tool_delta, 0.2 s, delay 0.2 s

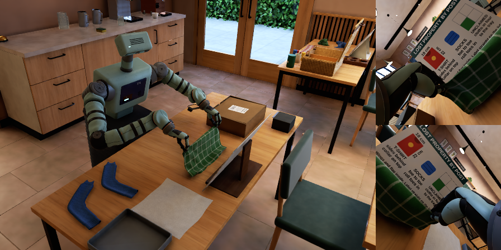R 12 828 1193, 30 93 -21, 80 -36 -48, 0, tips 12 29 104, 17 37 104, 3 39 105. L 176 828 1434, 31 93 -20, -72 37 59, 0, tips 13 -35 103, 18 -43 105, 3 -40 103. Base. Camera 968, 1 50 87, 100 -2 0

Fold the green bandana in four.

R503451516497500500500t505533483i497480487m502487492 L504550516502500500500t505469481i498522487m501507495 B500500500
